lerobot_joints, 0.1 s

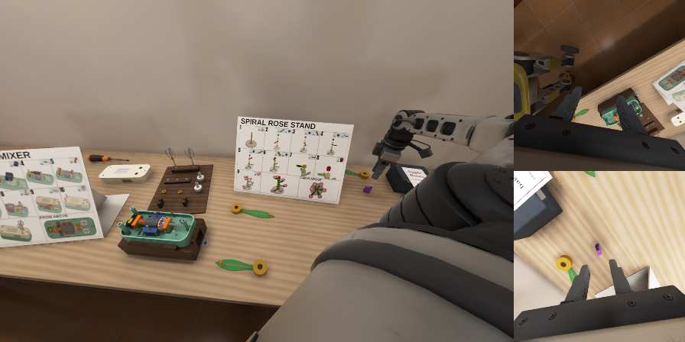R joints 95 105 -115 65 -82 71 -61, 185 -706 108, 0 1 -100, -34 94 1, 34. L joints -24 136 41 124 -51 74 -36, 330 200 344, 0 0 -100, 100 0 0, 60. Torso joints 469. Base. Head -40 42. Camera 104 -53 548, 57 -47 -67, -64 -77 0
{"right_j1.pos": 94.8, "right_j2.pos": 104.9, "right_j3.pos": -115.2, "right_j4.pos": 65.0, "right_j5.pos": -81.8, "right_j6.pos": 71.4, "right_j7.pos": -60.6, "right_grip.pos": 31, "left_j1.pos": -23.8, "left_j2.pos": 136.4, "left_j3.pos": 40.9, "left_j4.pos": 124.1, "left_j5.pos": -50.6, "left_j6.pos": 73.7, "left_j7.pos": -35.7, "left_grip.pos": 54, "t1.pos": 468.5, "forward.pos": 0.0, "left.pos": 0.0, "turn_left.pos": 0.0, "pan.pos": -39.6, "tilt.pos": 42.1}

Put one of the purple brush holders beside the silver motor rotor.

{"right_j1.pos": 95.0, "right_j2.pos": 101.3, "right_j3.pos": -125.2, "right_j4.pos": 61.7, "right_j5.pos": -75.3, "right_j6.pos": 63.3, "right_j7.pos": -62.6, "right_grip.pos": 31, "left_j1.pos": -23.9, "left_j2.pos": 136.4, "left_j3.pos": 40.8, "left_j4.pos": 124.2, "left_j5.pos": -50.7, "left_j6.pos": 73.5, "left_j7.pos": -35.6, "left_grip.pos": 54, "t1.pos": 469.6, "forward.pos": 0.0, "left.pos": 0.0, "turn_left.pos": 0.0, "pan.pos": -39.5, "tilt.pos": 42.1}
